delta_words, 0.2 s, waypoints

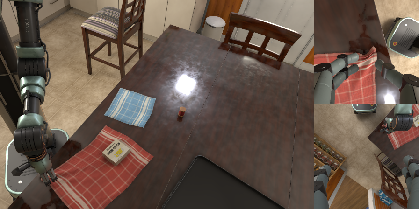R -428 363 234, 0 100 0, 94 0 34, 126, tips 0 -75 146, 12 74 147, -12 74 147. L -308 852 381, -4 100 1, -66 -3 75, 28, tips 0 23 145, 12 -22 146, -12 -22 146. Camera 1812, 8 75 66, 99 -11 0

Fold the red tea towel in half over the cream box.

R right 0 tipaway 0 L down 2 away 1 tipnear 1 cw 9 tipleft 1 open 1t500500500i500500500m500500500
